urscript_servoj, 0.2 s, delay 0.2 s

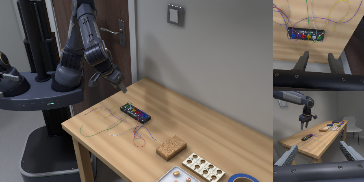R joints -1 13 -5 129 89 63 36, 400 -33 189, 32 94 -7, 95 -33 -1, 110. L joints -4 20 -18 83 -38 87 123, 411 432 142, -28 37 -89, -79 -62 0, 50. Torso joints 381. Camera 1488 410 840, -83 7 -56, 11 99 -3
servoj([-0.0223, 0.2221, -0.0845, 2.2575, 1.5539, 1.0914, 0.6215]) # right
rq_move(0) # right
servoj([-0.0670, 0.3570, -0.3135, 1.4571, -0.6633, 1.5192, 2.1499]) # left
rq_move(140) # left
set_torso([0.381])

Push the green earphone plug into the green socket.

halt
